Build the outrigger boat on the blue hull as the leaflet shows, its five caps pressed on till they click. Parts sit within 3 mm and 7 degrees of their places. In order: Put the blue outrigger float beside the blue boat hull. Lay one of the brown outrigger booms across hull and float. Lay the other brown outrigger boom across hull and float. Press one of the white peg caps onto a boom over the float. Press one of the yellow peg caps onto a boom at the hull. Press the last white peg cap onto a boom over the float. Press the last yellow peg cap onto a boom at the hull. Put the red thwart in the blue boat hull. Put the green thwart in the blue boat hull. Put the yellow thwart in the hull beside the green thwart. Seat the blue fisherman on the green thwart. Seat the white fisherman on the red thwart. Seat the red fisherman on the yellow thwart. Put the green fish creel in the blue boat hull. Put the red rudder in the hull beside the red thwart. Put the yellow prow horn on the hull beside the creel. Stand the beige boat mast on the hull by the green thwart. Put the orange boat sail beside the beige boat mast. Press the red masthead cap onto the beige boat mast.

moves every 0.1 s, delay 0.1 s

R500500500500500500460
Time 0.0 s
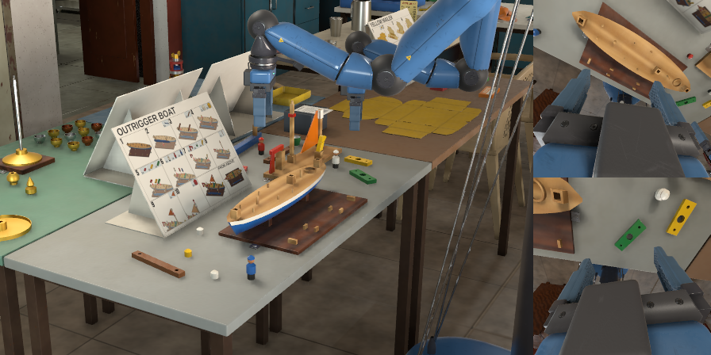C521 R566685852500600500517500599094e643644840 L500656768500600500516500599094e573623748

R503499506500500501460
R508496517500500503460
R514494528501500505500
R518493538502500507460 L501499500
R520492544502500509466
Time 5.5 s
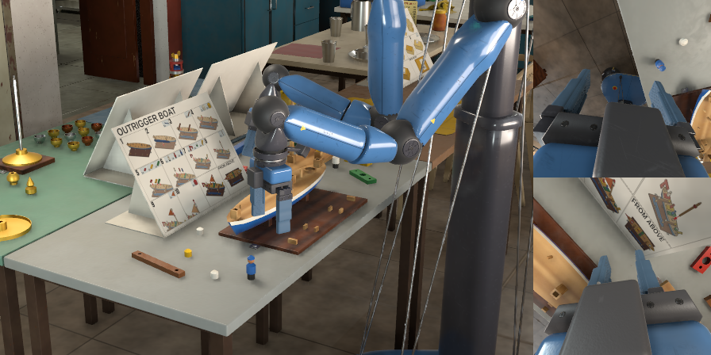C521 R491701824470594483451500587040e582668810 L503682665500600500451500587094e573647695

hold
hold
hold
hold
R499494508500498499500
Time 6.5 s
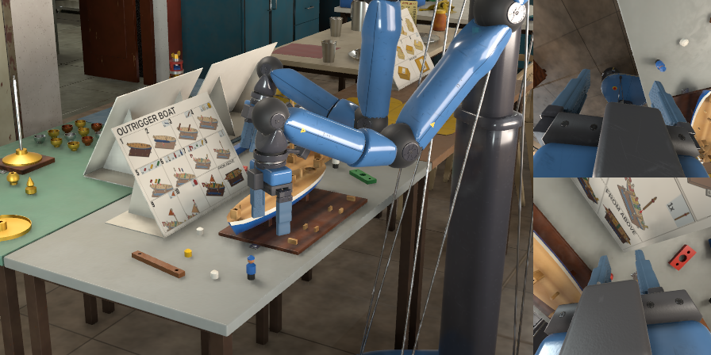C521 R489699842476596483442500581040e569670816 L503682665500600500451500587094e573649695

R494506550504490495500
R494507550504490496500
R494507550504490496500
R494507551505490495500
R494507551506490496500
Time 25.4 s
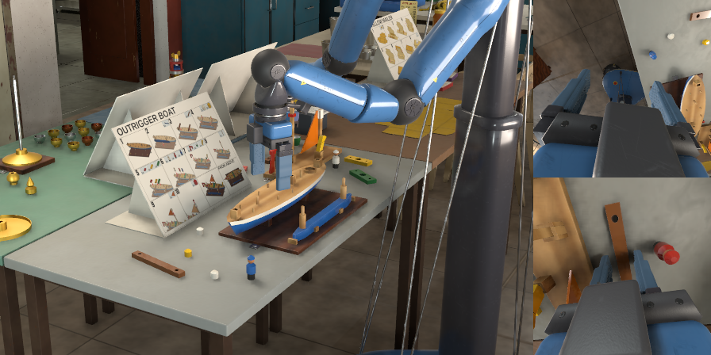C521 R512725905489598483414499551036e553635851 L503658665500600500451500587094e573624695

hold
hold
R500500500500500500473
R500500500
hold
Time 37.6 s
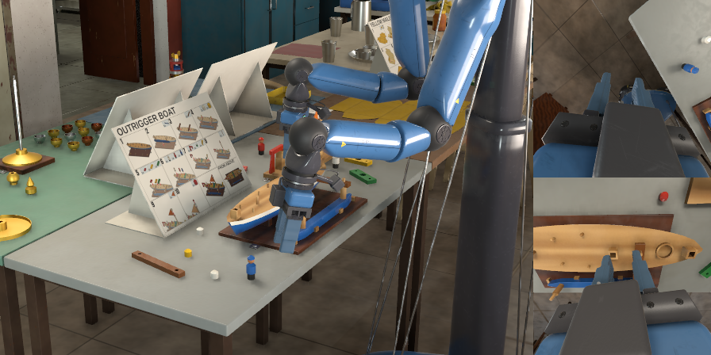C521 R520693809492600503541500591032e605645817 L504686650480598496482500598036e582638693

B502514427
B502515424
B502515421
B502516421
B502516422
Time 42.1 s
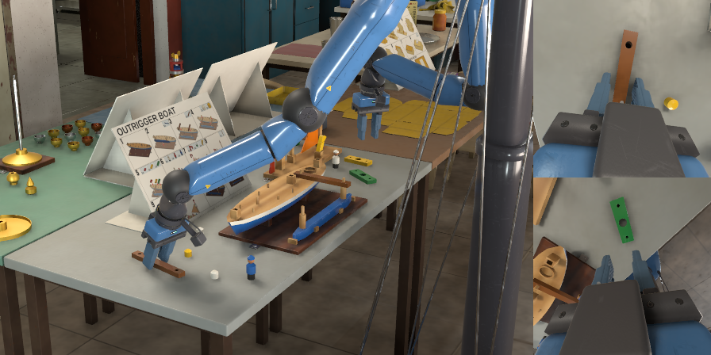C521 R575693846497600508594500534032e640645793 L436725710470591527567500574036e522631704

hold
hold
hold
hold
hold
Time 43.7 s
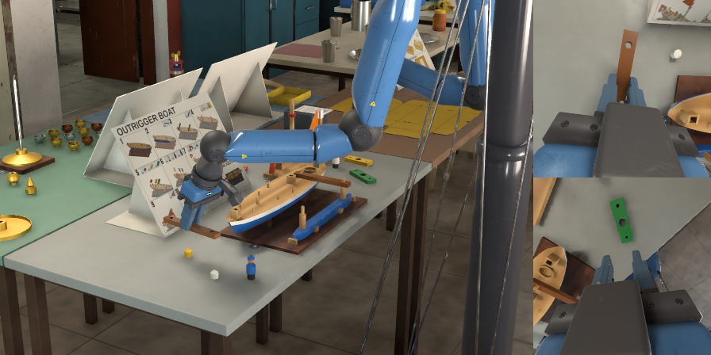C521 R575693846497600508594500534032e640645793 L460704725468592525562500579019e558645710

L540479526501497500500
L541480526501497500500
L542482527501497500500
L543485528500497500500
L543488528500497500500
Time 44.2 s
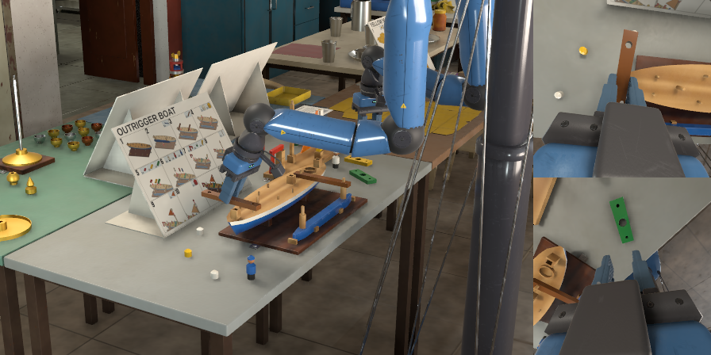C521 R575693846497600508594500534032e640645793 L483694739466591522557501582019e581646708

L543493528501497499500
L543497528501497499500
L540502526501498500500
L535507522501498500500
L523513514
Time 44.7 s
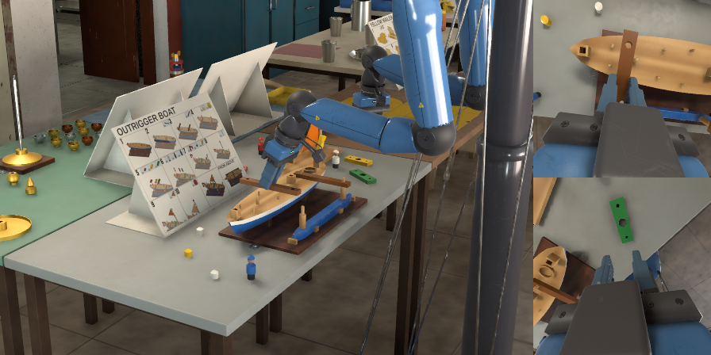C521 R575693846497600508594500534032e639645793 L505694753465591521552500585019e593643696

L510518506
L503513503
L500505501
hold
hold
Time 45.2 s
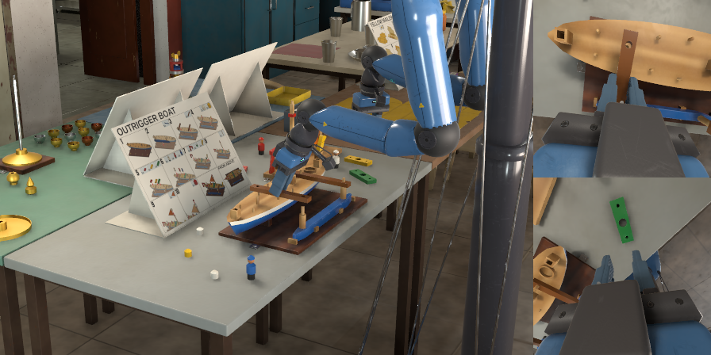C521 R575693846497600508594500534032e640645793 L508699755465591521552500585019e593642695

hold
hold
L500504500
L499509500500499500500
L499510500
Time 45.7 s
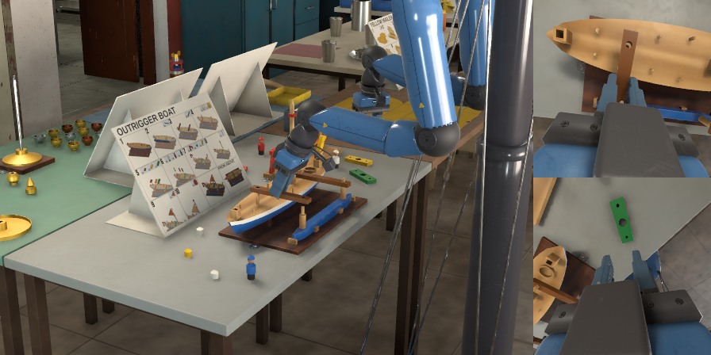C521 R575693846497600508594500534032e640645793 L508701755465591521551500586019e593642695

L500508500
L501509500
L501510500
L500510500
L500510500
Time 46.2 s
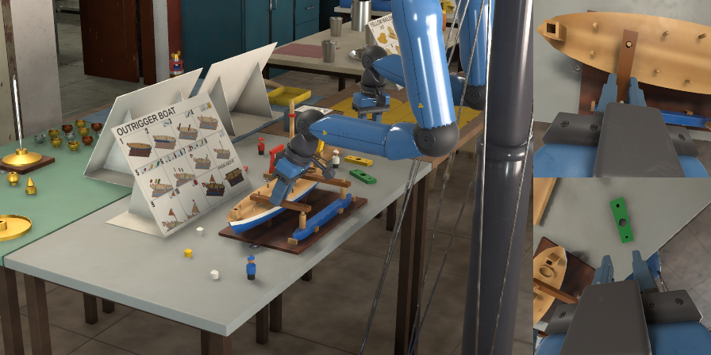C521 R575693846497600508594500534032e640645793 L508706755465591521551500586019e592643695

L500506500
hold
hold
hold
L500500500500500500513
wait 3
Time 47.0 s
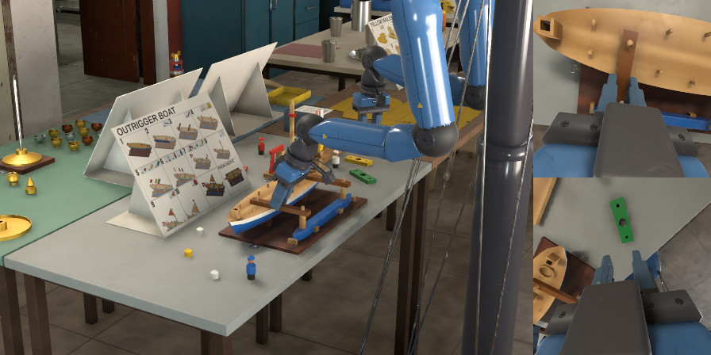C521 R575693846497600508594500534032e640645793 L508708755465591521551500586024e592643695

hold
hold
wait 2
L500488500
L497477500499500498503
L484475500497500495500
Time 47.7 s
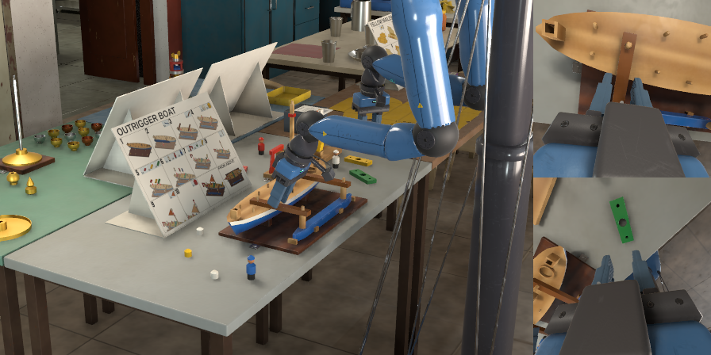C521 R575693846497600508594500534032e640645793 L507703755466592521551500586032e592643696

L469479500496500494500
L458489501495500492500
L452500500494500491500
L450507500494500490500
L451510500494500490500
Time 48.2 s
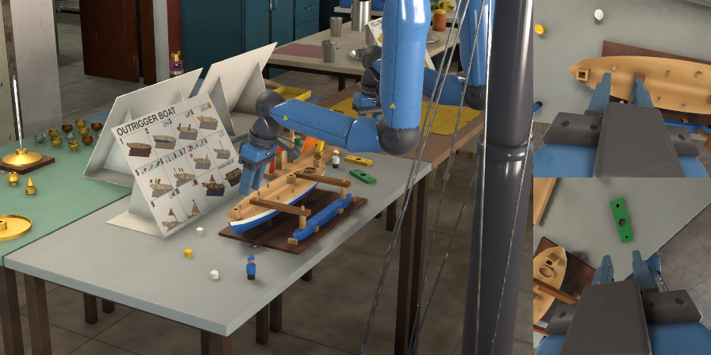C521 R575693847497600508594500534032e640645793 L485699755481598512552500586035e567646712

L452513500494500491500
L455516500494500491497
L461519500495500492500
L469522499496499494500
L482522499497500496500
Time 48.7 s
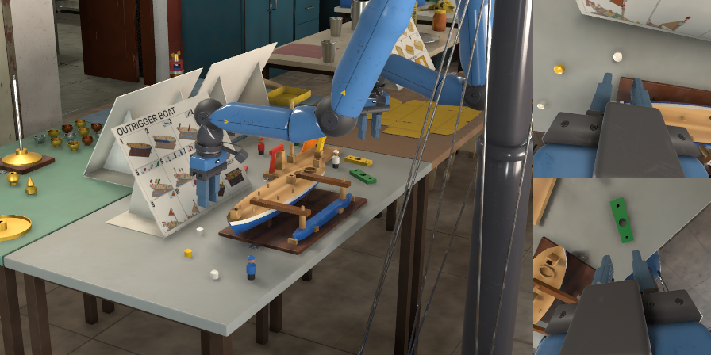C521 R575693846497600508594500534032e640645793 L462709755498600502551500586032e536638725

L492519500498500497500
L498511500
hold
L501500500500500501503
L501500500
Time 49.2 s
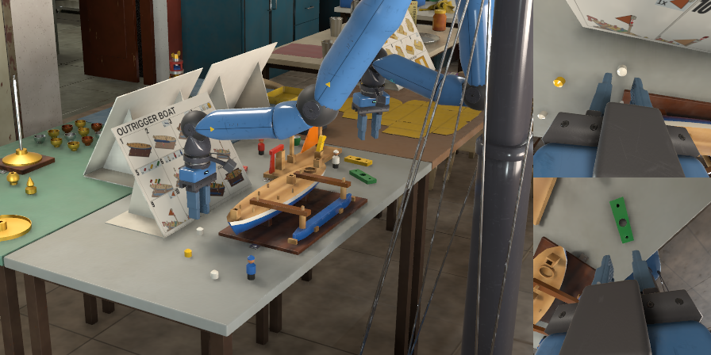C521 R575693846497600508594500534032e640645793 L460714755500600500551500586032e531635727

hold
hold
hold
hold
hold
L499513500
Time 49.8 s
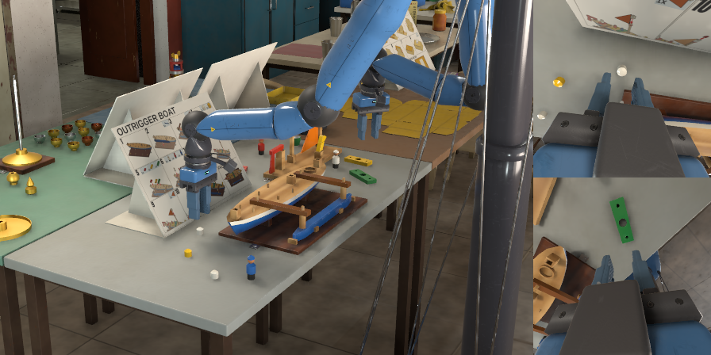C521 R575693846497600508594500534032e640645793 L460715755500600500551500586035e531635727

L499526500
L499528500
L499523500501500500500
L500513500
L500503500500500500500
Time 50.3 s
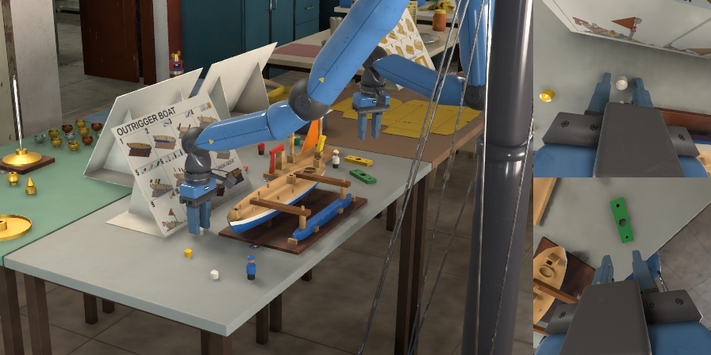C521 R575693846497600508594500534032e640645793 L459727755500600500551500586035e525631729

hold
L501500500500500500473
hold
L500500500
hold
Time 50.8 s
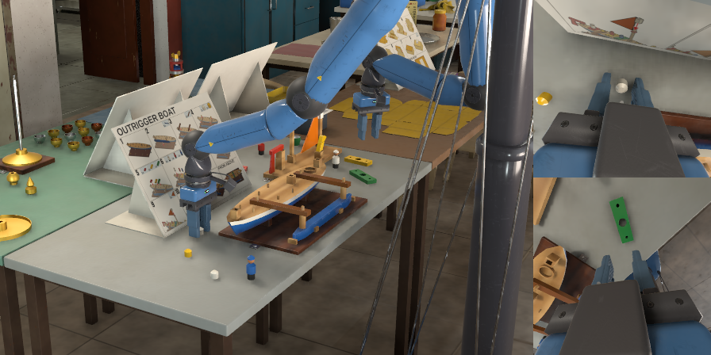C521 R575693846497600508594500534032e640645793 L459727755500600500551500586022e525631729

hold
hold
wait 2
L500488500
L501476500
L507466502
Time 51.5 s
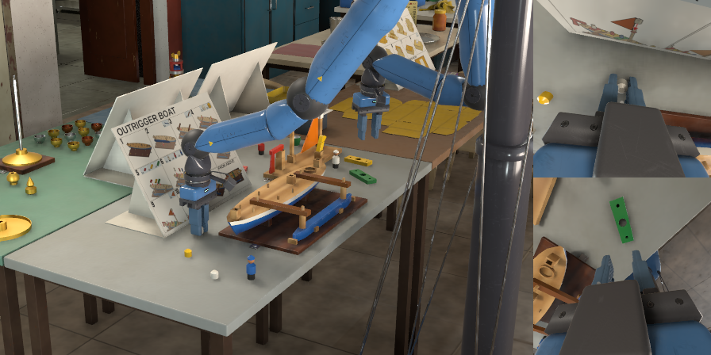C521 R575693846497600508594500534032e639645793 L459723755500600500551500586017e528633728

L513460505
L524461510
L534467515
L541477518
L546486519
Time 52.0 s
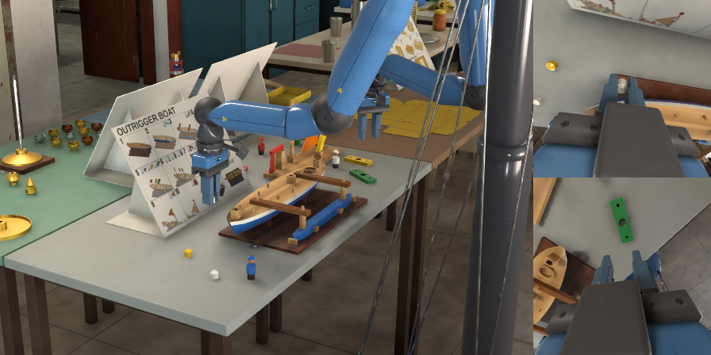C521 R575693846497600508594500534032e639645793 L471704760499600500551500586017e545641724

L548492520
L548494521
L548495521
L548495520
L548495521
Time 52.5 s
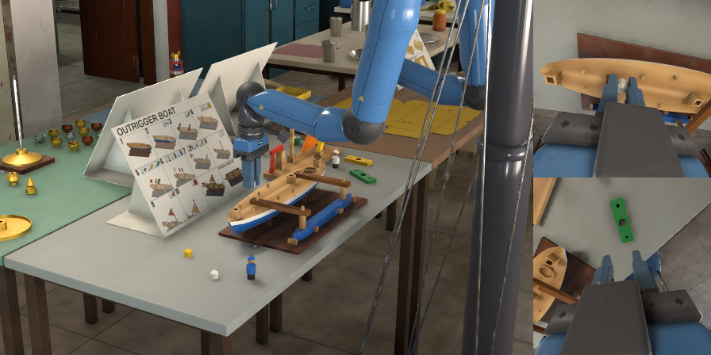C521 R575693846497600508594500534032e640645793 L497699771500600500551500586017e561645720

L549495521
L549495521
L548495521
L548495520
L548495521
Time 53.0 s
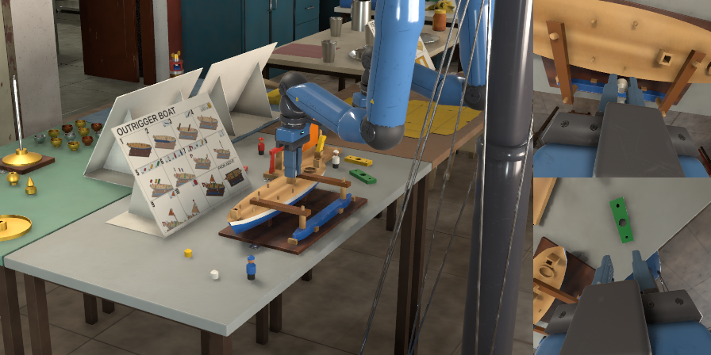C521 R575693846497600508594500534032e639645793 L524696783500600500551500586017e568646716

L548496521
L548496520
L543499518
L536504516
L523512510
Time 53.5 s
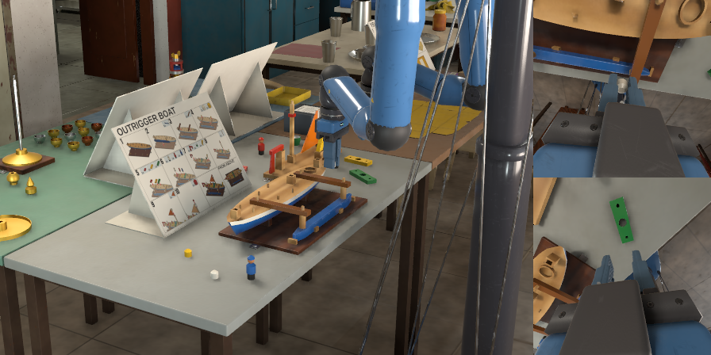C521 R575693846497600508594500534032e639645793 L549695793500600500551500586017e570646717

L510517504
L503512501
hold
hold
hold
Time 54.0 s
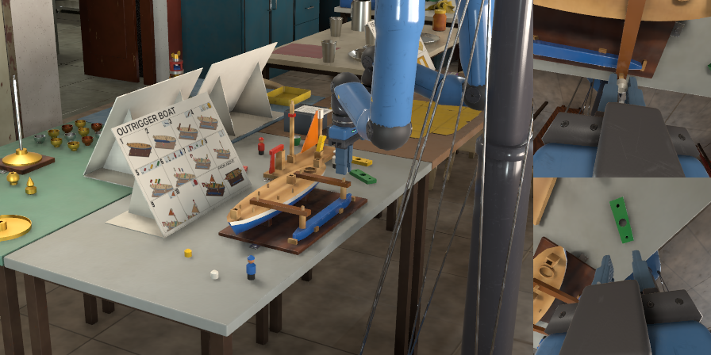C521 R575693846497600508594500534032e640645793 L553700795500600500551500586017e570646717

L500505500500500501500
L501510499
L501510499
L500508500
L500506500
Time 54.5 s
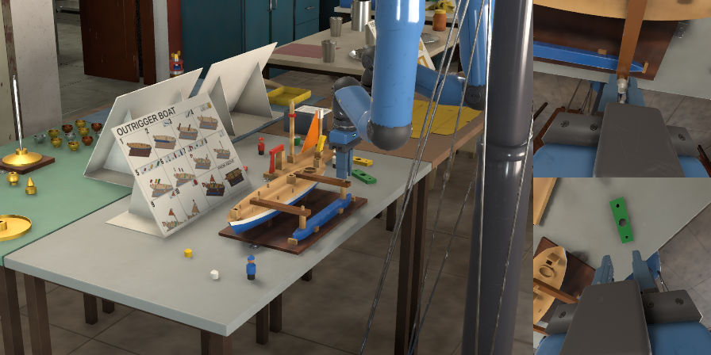C521 R575693846497600508594500534032e640645793 L554704794500600500551500586017e570646716

L500505500
L500503500
hold
hold
L500504500
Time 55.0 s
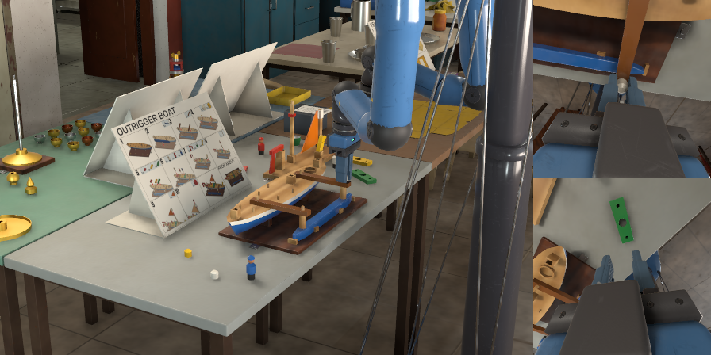C521 R575693846497600508594500534032e640645793 L553706794500600500551500586017e570646716

L500507500
L500506500
hold
hold
L501501500
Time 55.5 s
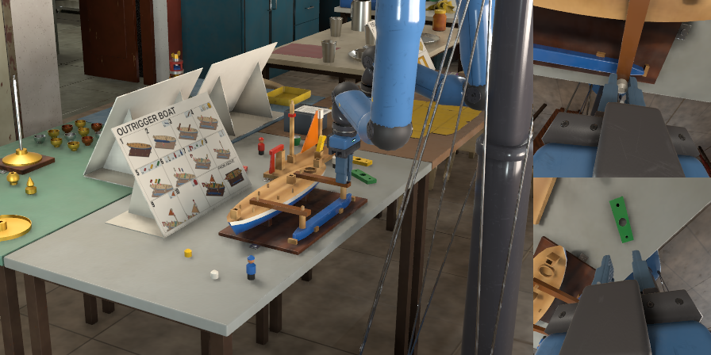C521 R575693846497600508594500534032e640645793 L553707795499600500551500586017e570646716

L501497499
hold
L500498500
hold
hold
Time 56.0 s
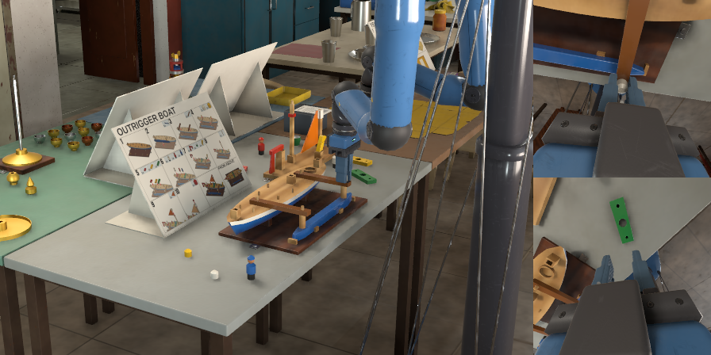C521 R575693846497600508594500534032e640645793 L553706794500600500551500586017e571646716

hold
hold
L500500500
L500502500500500500513
hold
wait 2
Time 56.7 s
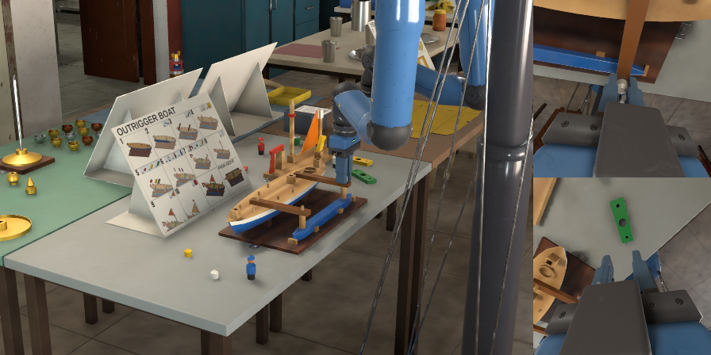C521 R575693846497600508594500534032e640645793 L553707795500600500551500586017e571646716

hold
hold
hold
hold
L500488499500500500504
L496477497
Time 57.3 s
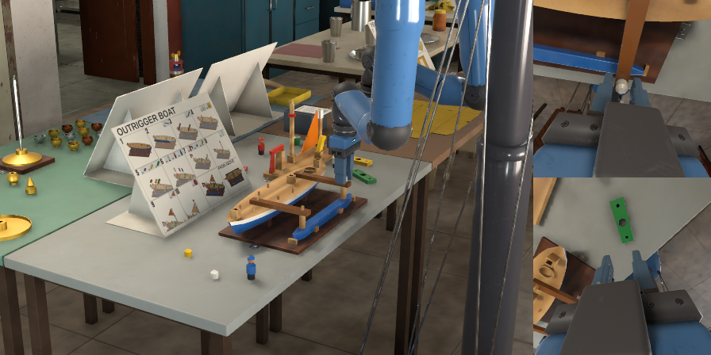C521 R575693846497600508594500534032e640645793 L553704794500600500551500586030e571646716

L483478487
L470483477
L461490471
L457496468
L456499467
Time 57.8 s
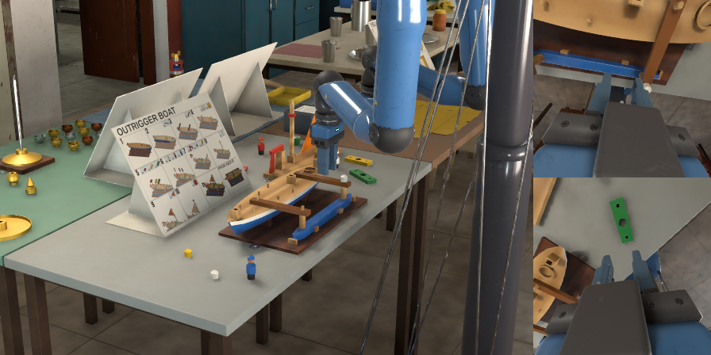C521 R575693846497600508594500534032e640645793 L537696782500600501551499586034e572646711

L457500467
L457499467
L456499467
L456499467
L456500467
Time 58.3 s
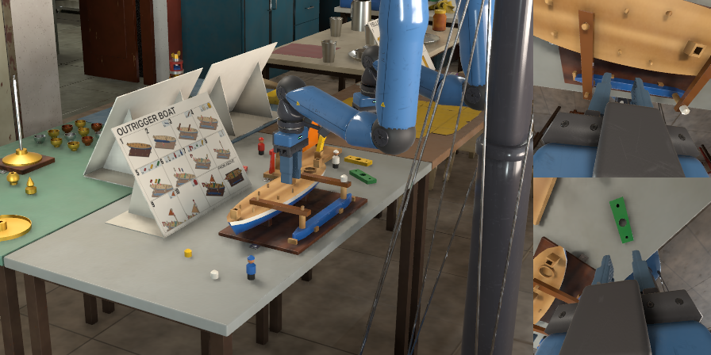C521 R575693846497600508594500534032e640645793 L512696765500600501551499586034e571646711

L456500468
L456499468
L456499467
L455499467
L455499467
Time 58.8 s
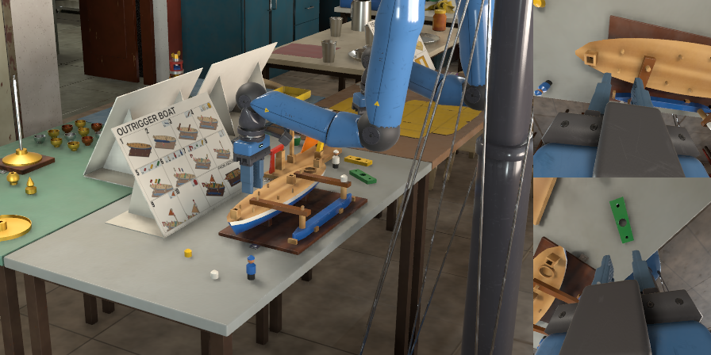C521 R575693846497600508594500534032e640645793 L488695747500600501551499586034e561645715

L456499467
L456500467
L456503468
L458511470499500500500
L462521472499500500496
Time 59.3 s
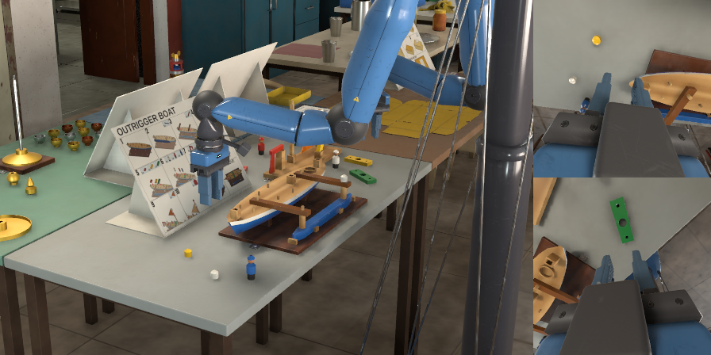C521 R575693846497600508594500534032e640645793 L464698729501600501551499586034e542641715

L472530479
L482534486
L491531493499500501510
L497524498
L499513500500500501504
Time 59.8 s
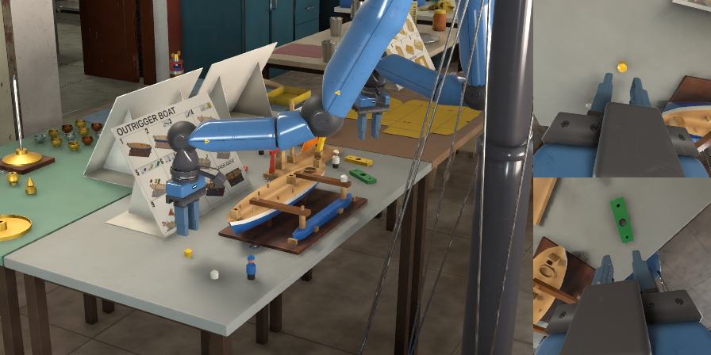C521 R575693846497600508594500534032e640645793 L455714723501600500551500586035e532637715

hold
hold
hold
hold
hold
L500513501
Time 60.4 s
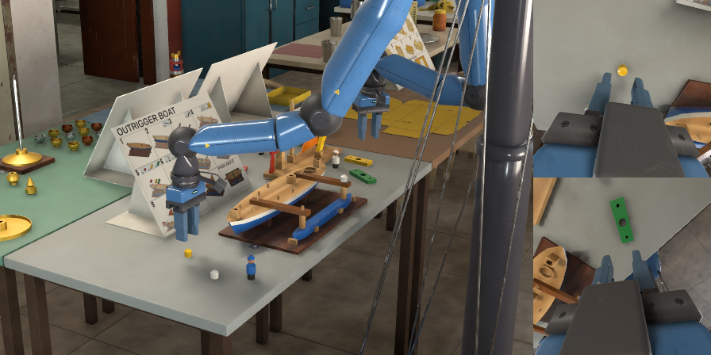C521 R575693846497600508594500534032e640645793 L455715723500600500551500586034e532637715

L499526501
L499528501
L500523500
L500512500
L501503500
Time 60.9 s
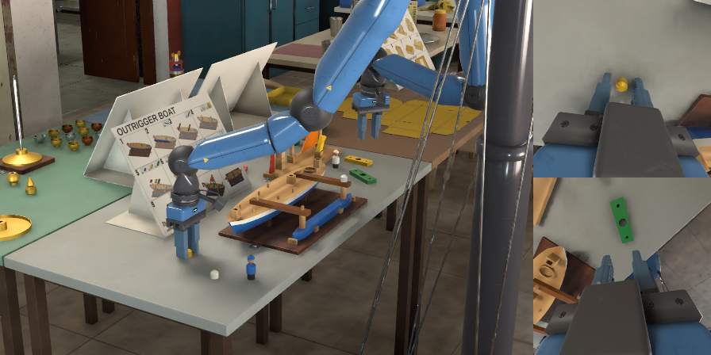C521 R575693846497600508594500534032e640645793 L454727723500600500551500586034e526634715

hold
L500499500500500500474
hold
L500500500
hold
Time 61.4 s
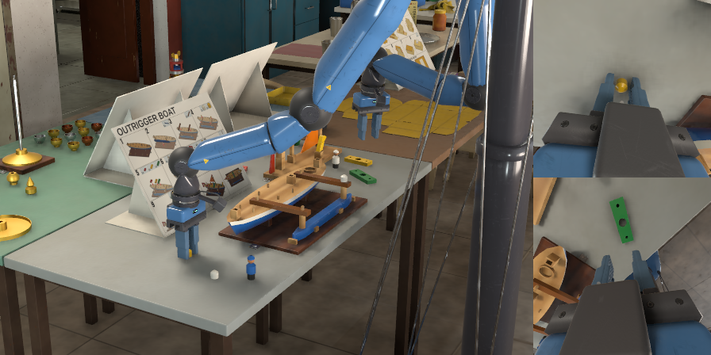C521 R575693846497600508594500534032e640645793 L454727723500600500551500586017e526634715

hold
hold
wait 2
L500488500
L500475501
L505465505
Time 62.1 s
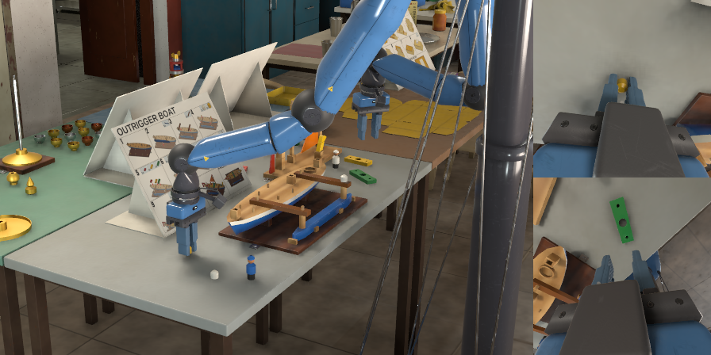C521 R575693846497600508594500534032e639645793 L454722723500600500551500586017e530636715

L511459510
L519460517
L526465525
L533474531
L536482534
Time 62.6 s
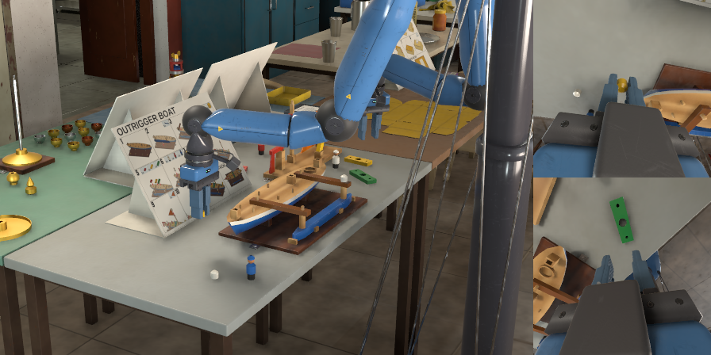C521 R575693846497600508594500534032e640645793 L466702734499600500551501586017e544642717

L538487536
L538490537
L538491537
L538492536
L535496533
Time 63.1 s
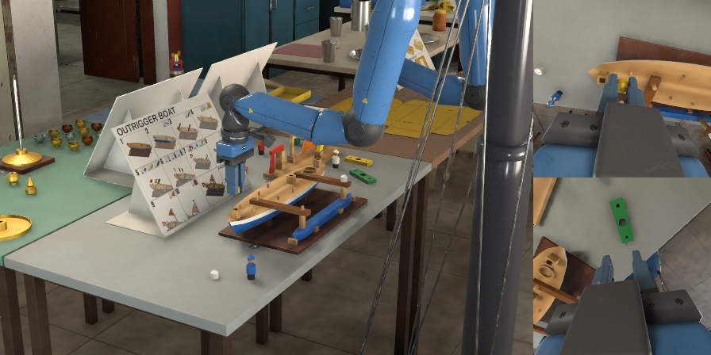C521 R575693846497600508594500534032e640645793 L487696754500600499551501586017e558645718

L530501528
L519510518
L508516508501499500500
L503512502
hold
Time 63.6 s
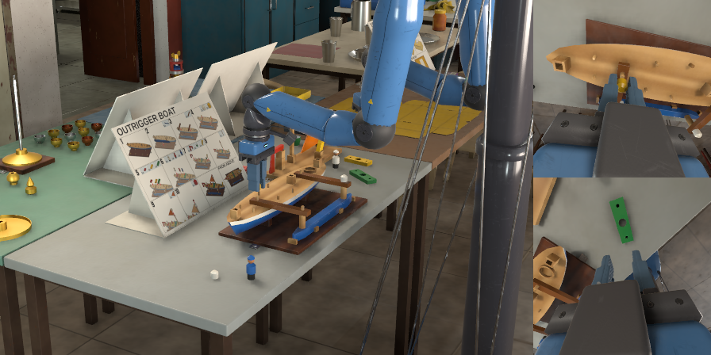C521 R575693846497600508594500534032e640645793 L496700762500600500551500586017e562645717

hold
hold
L500504500
L500509501
L500510501
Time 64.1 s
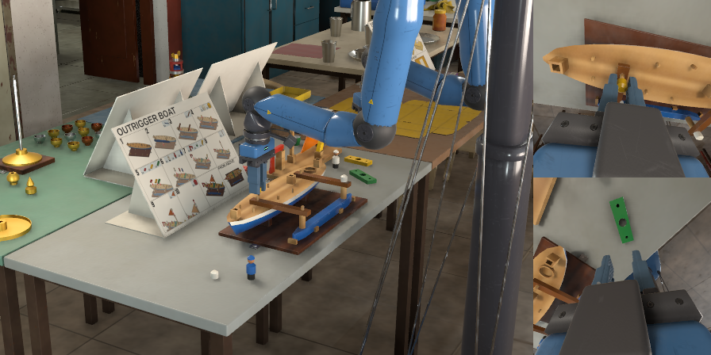C521 R575693846497600508594500534032e640645793 L496702762500600500551500586017e562645717

L500508500
L500506500
L500505500
L500503500
hold
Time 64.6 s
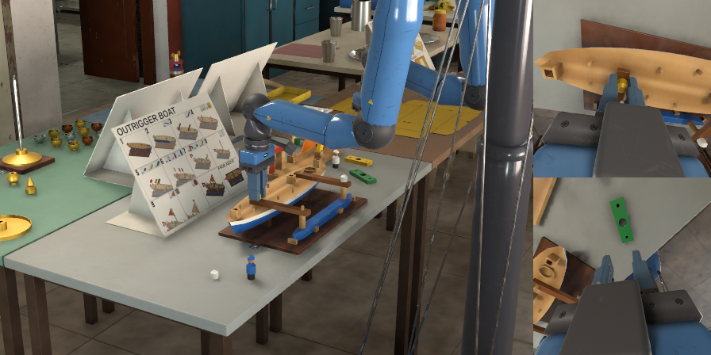C521 R575693846497600508594500534032e640645793 L496706762500600500551500586017e562645717

hold
L500504500
L500507500
L500507500
hold
L500506500500501499500
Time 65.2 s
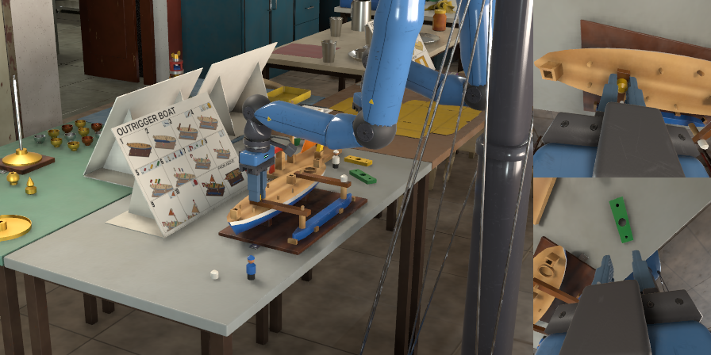C521 R575693846497600508594500534032e640645793 L496706762499600500551500586017e562645717

hold
hold
L501501500
L501498500
L501497500
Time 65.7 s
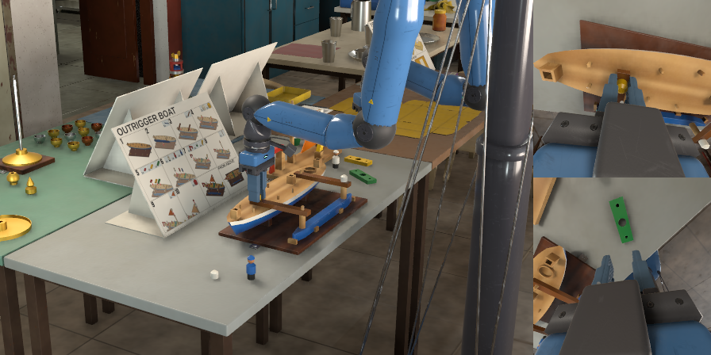C521 R575693846497600508594500534032e640645793 L496707762500600500551500586017e562646717

hold
hold
hold
L500498500
L500500500500500500513
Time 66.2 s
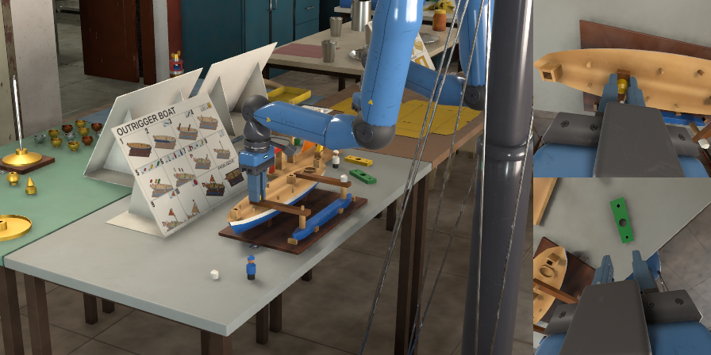C521 R575693846497600508594500534032e639645793 L496707762500600500551500586017e562645717

hold
hold
hold
hold
hold
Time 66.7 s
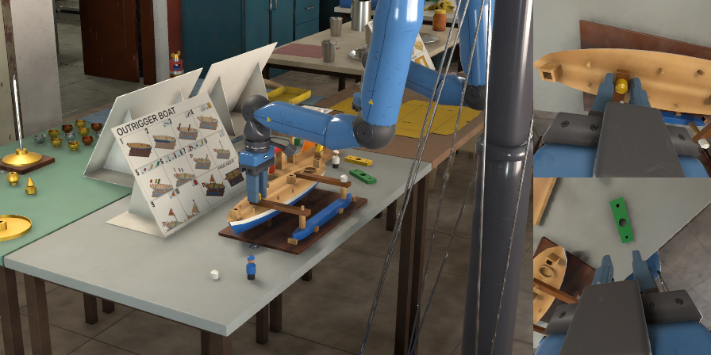C521 R575693846497600508594500534032e640645793 L496707762500600501551500586030e562645717

hold
hold
L501489500500500500504
L500479497
L495479484
L490483470
